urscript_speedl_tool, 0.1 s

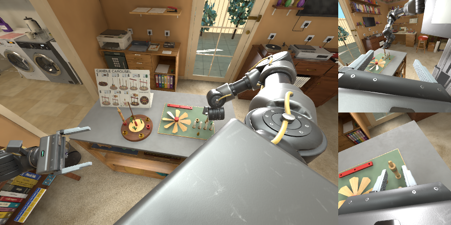R 277 610 521, 23 71 66, 94 0 -33, 40. L -281 389 179, 95 7 31, 28 29 -92, 110. Base. Head -39 50. Camera 757, 0 76 64, 100 0 0

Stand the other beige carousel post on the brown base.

speedl(in_tool([-0.029, -0.004, 0.045, 0.00, 0.00, 0.00]), a=5) # right
rq_move(161) # right
speedl(in_tool([0.000, 0.000, 0.000, 0.00, 0.00, 0.00]), a=5) # left
rq_move(0) # left
set_base([0.000, 0.000, 0.00])
set_head([0.00, 0.00])
